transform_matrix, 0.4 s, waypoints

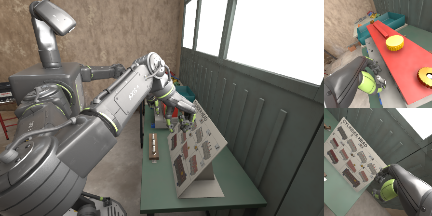R 413 -327 1135, -1 0 -100, 100 1 -1, 25, tips 15 27 124, 24 67 126, 6 67 125, -10 40 66, -21 39 60. L 536 247 925, 25 -7 -96, -26 -96 0, 34, tips 16 -20 125, 24 -70 125, 7 -69 126, -10 -40 66, -21 -39 60. Base. Camera 204 -731 1403, 32 86 -40, 94 -34 3
right matrix: -0.006 1.000 -0.007 0.413 1.000 0.006 -0.001 -0.327 -0.001 -0.007 -1.000 1.135; gripper: 0.025; thumb: 0.015 0.027 0.124; index: 0.024 0.067 0.126; middle: 0.006 0.067 0.125; ring: -0.010 0.040 0.066; little: -0.021 0.039 0.060
left matrix: 0.931 -0.264 0.253 0.536 -0.254 -0.965 -0.072 0.247 0.263 0.003 -0.965 0.925; gripper: 0.034; thumb: 0.016 -0.020 0.125; index: 0.024 -0.070 0.125; middle: 0.007 -0.069 0.126; ring: -0.010 -0.040 0.066; little: -0.021 -0.039 0.060
base: 0.000 0.000 0.000

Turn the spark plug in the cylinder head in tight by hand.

right matrix: -0.006 1.000 -0.005 0.412 1.000 0.006 -0.002 -0.327 -0.002 -0.005 -1.000 1.136
left matrix: 0.931 -0.263 0.253 0.537 -0.253 -0.965 -0.069 0.270 0.262 0.000 -0.965 0.925; gripper: 0.028; thumb: 0.015 -0.028 0.124; middle: 0.006 -0.070 0.125; little: -0.021 -0.039 0.059
